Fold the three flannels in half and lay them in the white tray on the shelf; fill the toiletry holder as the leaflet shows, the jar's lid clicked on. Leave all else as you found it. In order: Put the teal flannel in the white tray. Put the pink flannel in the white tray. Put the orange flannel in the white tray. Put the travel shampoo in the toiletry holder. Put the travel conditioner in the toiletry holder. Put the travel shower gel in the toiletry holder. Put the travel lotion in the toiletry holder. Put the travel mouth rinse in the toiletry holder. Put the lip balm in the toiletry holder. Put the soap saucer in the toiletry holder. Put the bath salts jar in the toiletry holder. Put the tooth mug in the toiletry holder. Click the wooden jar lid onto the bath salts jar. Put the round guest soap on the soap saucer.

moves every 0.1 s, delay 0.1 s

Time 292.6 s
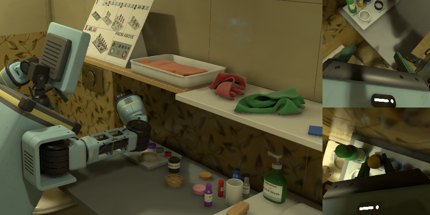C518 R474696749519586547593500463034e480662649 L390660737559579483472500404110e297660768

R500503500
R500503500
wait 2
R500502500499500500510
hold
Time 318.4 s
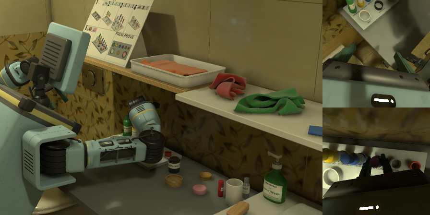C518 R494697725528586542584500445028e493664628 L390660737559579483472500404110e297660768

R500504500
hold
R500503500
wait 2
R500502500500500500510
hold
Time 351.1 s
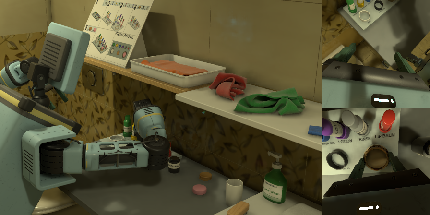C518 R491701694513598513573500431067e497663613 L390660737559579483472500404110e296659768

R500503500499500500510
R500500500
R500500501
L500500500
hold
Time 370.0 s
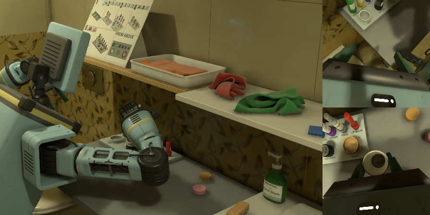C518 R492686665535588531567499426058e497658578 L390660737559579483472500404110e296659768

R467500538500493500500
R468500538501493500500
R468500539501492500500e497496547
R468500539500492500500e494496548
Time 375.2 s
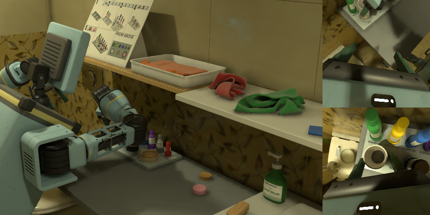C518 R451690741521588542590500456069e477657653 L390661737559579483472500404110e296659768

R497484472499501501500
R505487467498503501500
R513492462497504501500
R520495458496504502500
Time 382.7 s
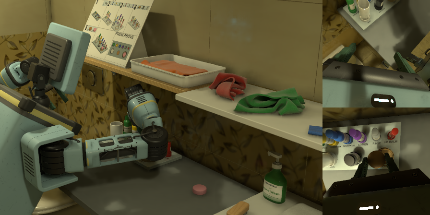C518 R486685703522595522575499434048e496656618 L390660737559579483472500404110e297660769

R471501531501496500500e488496530
R476502526501496500500e489498525
R482505522500496500500
R489507515
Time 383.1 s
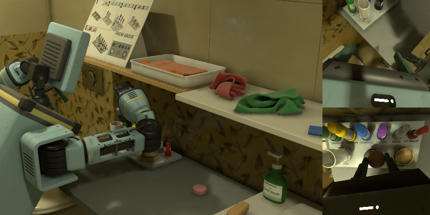C518 R475686716520595524578499438048e491655632 L390661737559579483472500404110e297660768

R493508509
R497506504
R499505501
hold
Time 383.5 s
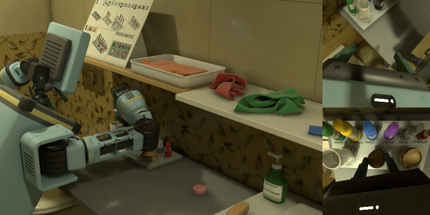C518 R472689719520595524579499439048e488656636 L390660737559579483472500404110e297660768

hold
hold
R501500499
R500501498
R500503499
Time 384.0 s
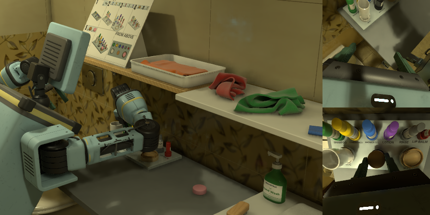C518 R472689719520595524579499439048e488656636 L390660737559579483472500404110e297660768

R500504499
R500505500
R500505500
R500504500
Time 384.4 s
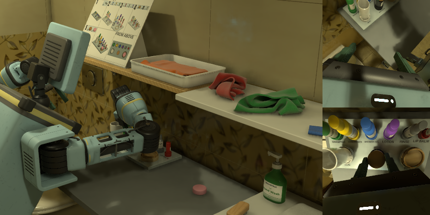C518 R472691719520595524579499439048e489657636 L390661737559579483472500404110e297660768

R500503500
R500503500
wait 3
R500504500
R501505500
R501507500
R501508501
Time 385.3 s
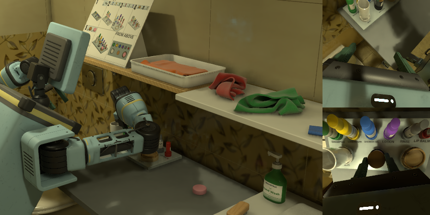C518 R472692719520595525579499439048e489658636 L390660737559579483472500404110e297660768

R501508501
R501509501
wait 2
R501508500
R501507500
R501505500
R501502500
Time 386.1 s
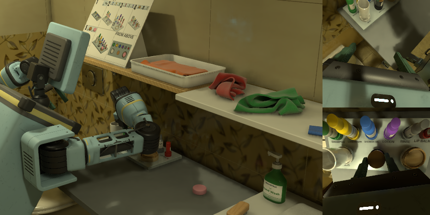C518 R472692719520595525579499439048e489658636 L390660737559579483472500404110e297660768

R501500500
R501498500
R500497500
R500496500
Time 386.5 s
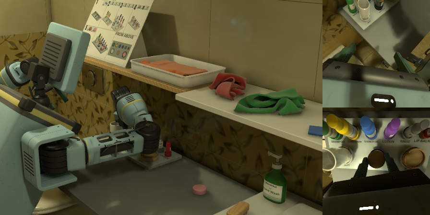C518 R472692719520595524579499439048e489658636 L390661737559579483472500404110e297660768

hold
hold
R500499500
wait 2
R500500500
R500502500
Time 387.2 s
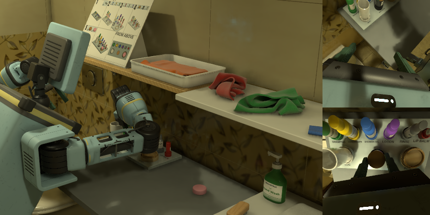C518 R472691719520595524579499439048e489658636 L390660737559579483472500404110e297660768

R500503500
R500503500
R500503500
R500503500
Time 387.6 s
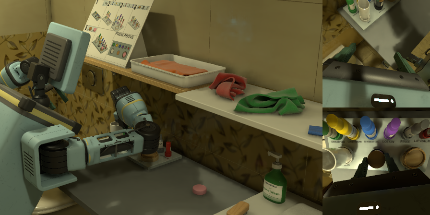C518 R472692719520595524579499439048e489658636 L390660737559579483472500404110e297660768

hold
hold
R500502500499499501513
hold
R500501501500500500500
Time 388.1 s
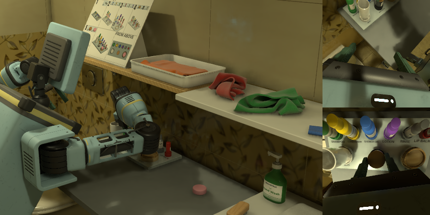C518 R472692719520595524580499439053e489658636 L390660737559579483472500404110e297660768

hold
hold
hold
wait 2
R498497497
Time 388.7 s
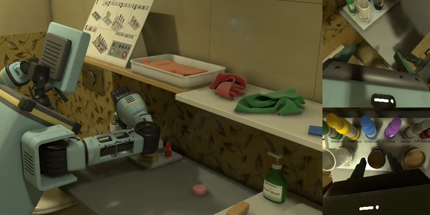C518 R472692719520595524580499439061e489659636 L390660737559579483472500404110e297660768

R496494493
R495490487500501500500
R495488481500502500504
R502490474500503500500e509495481
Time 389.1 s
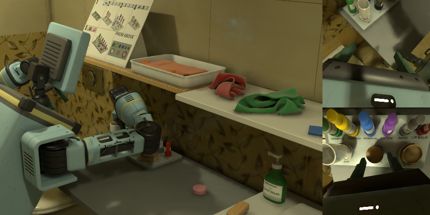C518 R470689715520595524579499439061e490658634 L390660737559579483472500404110e297660768

R510495467500504500505e512496472
R517499462500506500500e514502464
R522502460501507500500e513504460
R525504460500507501500e511504458
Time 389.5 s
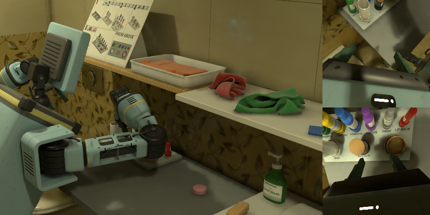C518 R475687700522595524574499433070e494657622 L390661737559579483472500404110e297660768

R527503461499507501500
R529503462499507501500
R530503463498506502503
R530503464498506502500
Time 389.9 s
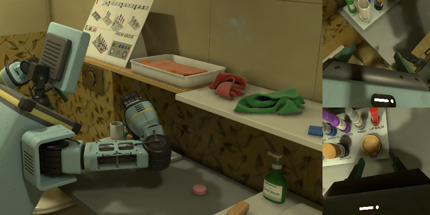C518 R487688682523595521567500425070e498659603 L390660737559579483472500404110e297660768

R531503464498506501500
R531503464498506501500e497499462
R531503464498506502500
R531503464499506502500
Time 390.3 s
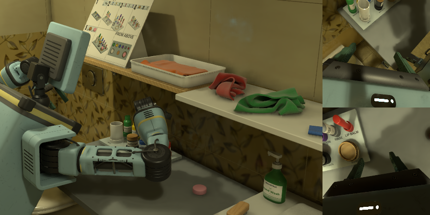C518 R501690666522596516560500420073e498660586 L390660737559579483472500404110e296659768

R531504464499506502500
R530504465498506502500
R529504467498505502500
R528504469499505501500
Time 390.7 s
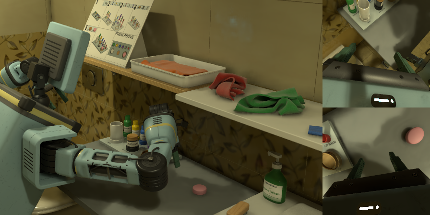C518 R514691650520597512552500415073e495661571 L390661737559579483472500404110e296659768

R528505470499505501500
R527505471498505502500
R527505472498505502500e494497486
R525505473499505502500
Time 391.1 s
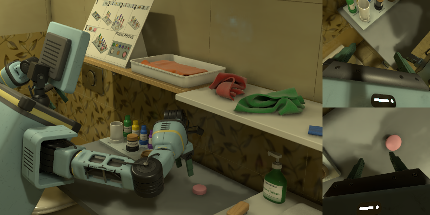C518 R526693637518598509546500411073e491661563 L390660737559579483472500404110e296659768

R523504475499505502500
R517503481499503501500
R511501488499502500500
R505501495
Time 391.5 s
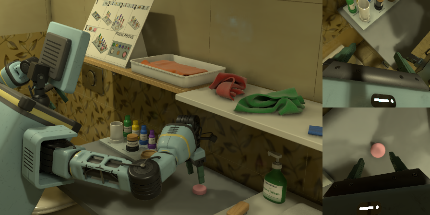C518 R535695627516598507541500409073e490661558 L390660737559579483472500404110e296659768

hold
R500500500
hold
R500500500
R501503500
R503507501500500500497
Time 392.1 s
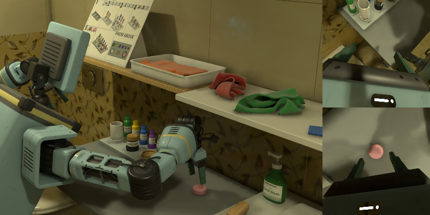C518 R536695626516598507540499408073e489661558 L390660737559579483472500404110e296659768

R504512502
R504516502
R504516502
R503515501
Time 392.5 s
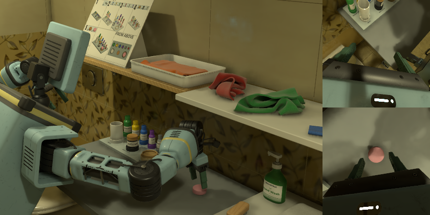C518 R538701627516598506540499408070e490662559 L390661737559579483472500404110e296659768

R502513501
R501511501
R501509501
R501506500
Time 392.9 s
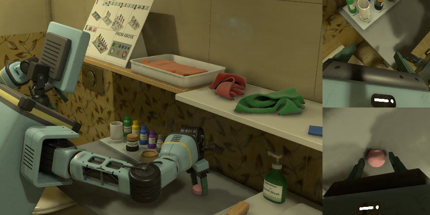C518 R538707627516598506540499408070e490664559 L390660737559579483472500404110e296659768

hold
hold
hold
R500500501500500500496
hold
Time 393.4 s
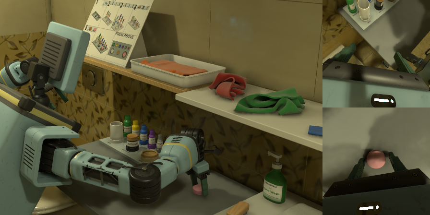C518 R539708627516598506540499408070e489664559 L390660737559579483472500404110e296659768

R500500500500500500496
hold
R500500500500500500496
hold
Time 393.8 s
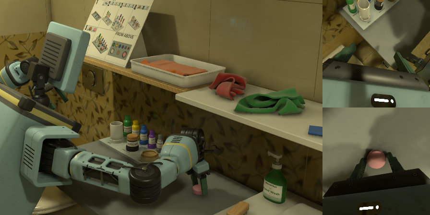C518 R539708627516598506540499408062e490664559 L390661737559579483472500404110e296659768

R500500500500500500496
hold
R500500500500500500496
hold
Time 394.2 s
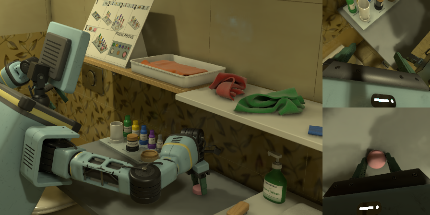C518 R539708627516598506540499408054e490664559 L390661737559579483472500404110e296659768

R500500500500500500496
hold
R500500500500500500496
hold
hold
R500500500500500500505
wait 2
R500497501
R499493502
R498487504
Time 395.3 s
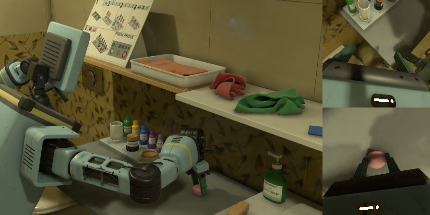C518 R539707628516598506540499408050e490664559 L390661737559579483472500404110e296659768

R496483507
R491483513500498500500e504492507
R485485520500497500500e505494510
R480487528500496500500e507498516
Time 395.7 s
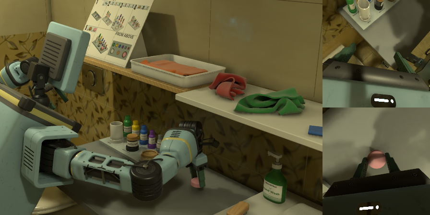C518 R536701631516598507541499409050e491662561 L390661737559579483472500404110e296659768

R476491533500495500500e508499520
R474493536500495500500e509499525
R473493536500495500500e508499525
R473492536500494500500e508498528
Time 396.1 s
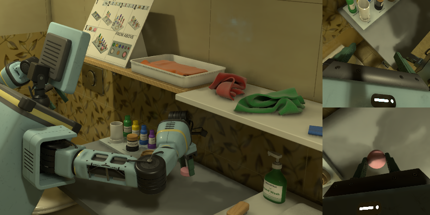C518 R526696645516598508547499412050e494662570 L390660737559579483472500404110e297660768

R474493536500494500500e507498529
R474495536500494500500e506498530
R474495536500494500500
R474497535500494501500
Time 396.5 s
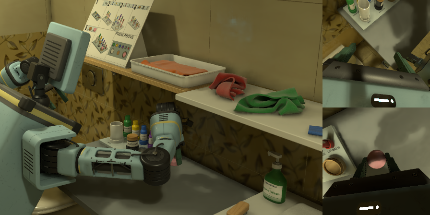C518 R515693661516598509555499417050e498661583 L390660737559579483472500404110e297659768

R474499535501494501500
R475500535501493500500
R475500535500493500500
R476500533500494500500e498496532
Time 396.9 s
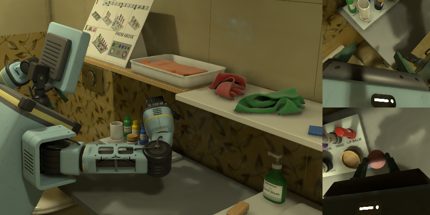C518 R503693677514598511563499422050e499661597 L390661737559579483472500404110e297660768

R479502530500495500500
R483504525500496500500
R487506519501497500500
R491506512501498500500
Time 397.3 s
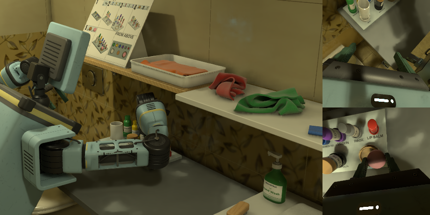C518 R494693690513599511569499427050e497660611 L390661737559579483472500404110e297659768

R495507506
R498506502
R500504500
R500502500
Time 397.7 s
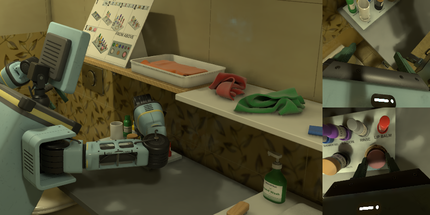C518 R492696694513598512570499429050e497662614 L390661737559579483472500404110e297659768

hold
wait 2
R500500500
R500501501
R499502501
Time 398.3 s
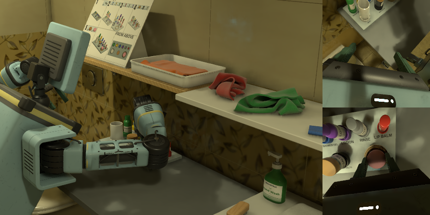C518 R492697694513598512570499429050e497662614 L390661737559579483472500404110e297659768

R499503500
R500503500
R500504500
R500504500
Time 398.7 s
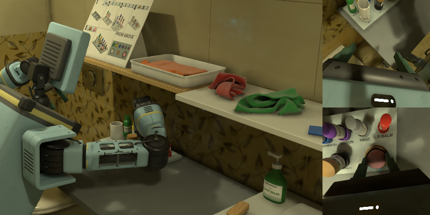C518 R491698694513598512570499429050e497663614 L390660737559579483472500404110e297659768

R500503500
hold
hold
R500501500499500500514
R500500500
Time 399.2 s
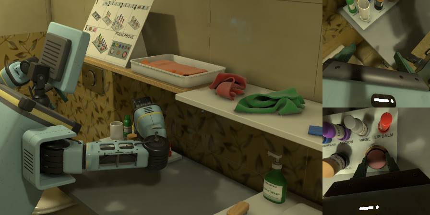C518 R491699694513598512570500429050e497663614 L390660737559579483472500404110e297659768

R500500500
hold
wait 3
R499496499
R498492497500500500503
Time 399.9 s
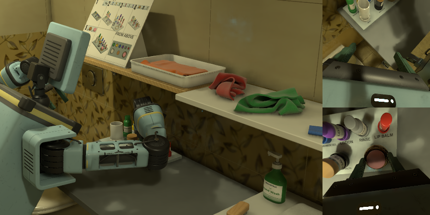C518 R491699694513599511570499429064e497663614 L390661737559579483472500404110e297659768

R496487494501499499500
R494483489502499498512
R494482482503499497500
R493484475504497497515e504491473
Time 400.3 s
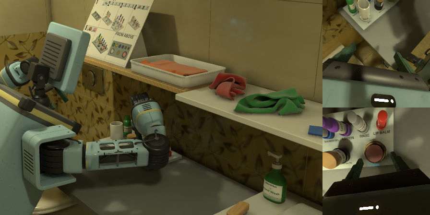C518 R489692690515598514571499430079e497661612 L390660737559579483472500404110e297659768

R493486468506496496500e504494463
R494486464507496495509
R497486462506496495500
R498485462506496495504
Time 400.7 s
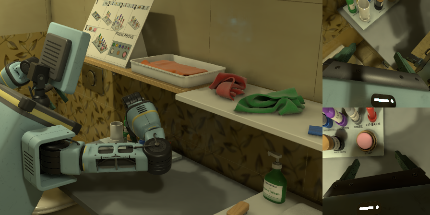C518 R486686676521595524575500434102e499659596 L390661737559579483472500404110e297660768

R499485462505495495500
R500486461504495496503
R501486463504496497500
R500487467504496497500
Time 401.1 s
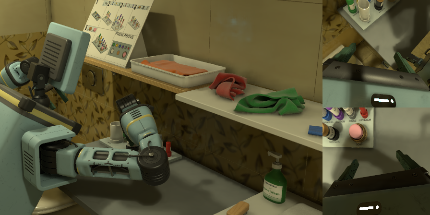C518 R486679659526591533579500439109e496658575 L390660737559579483472500404110e297660768

R500490475503497497500
R500494484502498499500
R500498493
R501499498500500500500
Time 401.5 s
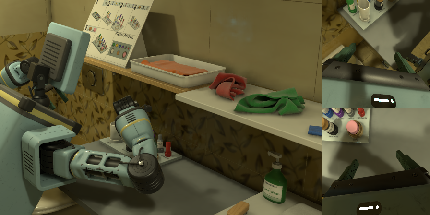C518 R486675649527588538582500442109e490657560 L390660737559579483472500404110e297660768

hold
R500500500
hold
hold
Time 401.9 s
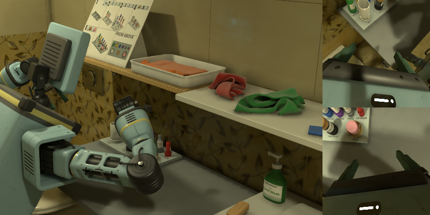C518 R486675649527588538582500442109e490657559 L390661737559579483472500404110e297660768

hold
hold
hold
hold
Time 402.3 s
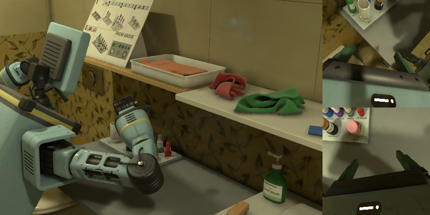C518 R486675649527588538582500442109e490657560 L390661737559579483472500404110e297660768

done
